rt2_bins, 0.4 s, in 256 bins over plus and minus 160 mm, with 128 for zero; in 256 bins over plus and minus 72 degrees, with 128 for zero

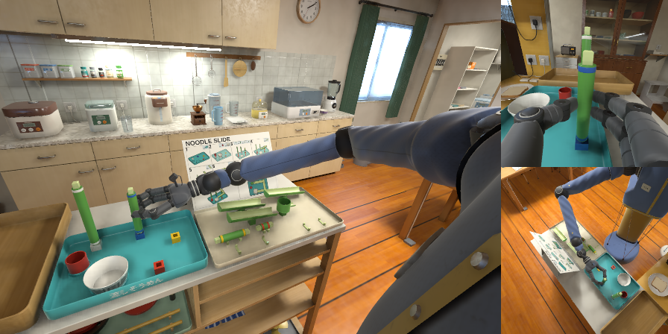R 851 -14 118, 35 92 -20, 93 -36 -1, 19, tips 0 -21 175, 15 20 177, -15 20 178. Base. Camera 173 191 595, 60 -67 -44, -73 -69 5

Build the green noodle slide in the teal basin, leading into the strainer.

0 127 128 121 128 128 128 247 128 128 128 128 128 128 128 128 128 128 128 128
